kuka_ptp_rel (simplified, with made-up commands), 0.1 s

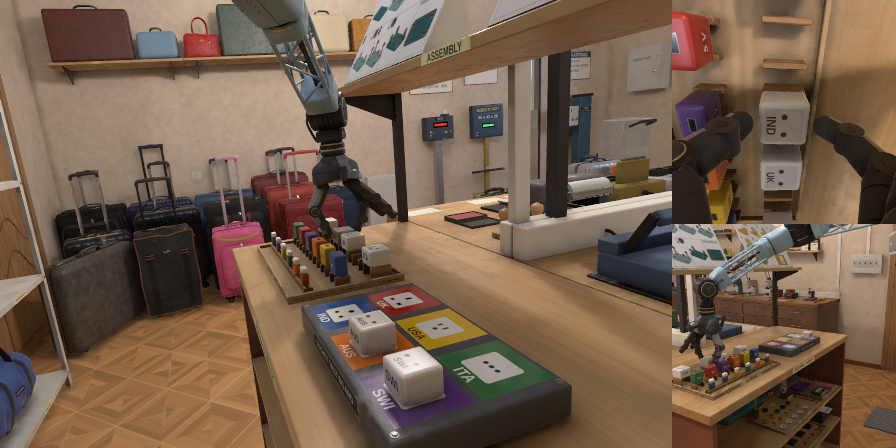R joints 26 96 59 66 95 -58 -119, 864 35 74, 3 -2 -100, 94 -34 4, 56, tips 0 -41 176, 30 122 160, 0 38 178, -30 125 157. Torso joints 880. Camera 247 -771 304, 58 78 -21, 79 -61 -9

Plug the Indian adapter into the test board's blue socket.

PTP_REL {A1 -0.09, A2 0.31, A3 -0.10, A4 -0.34, A5 -0.07, A6 0.18, A7 -0.14}
GRIP(47.2)
SET_thumb({thumb_x 0.0, thumb_y 1.0, thumb_z 0.0})
SET_middle({middle_x 0.0, middle_y -1.0, middle_z 0.0})
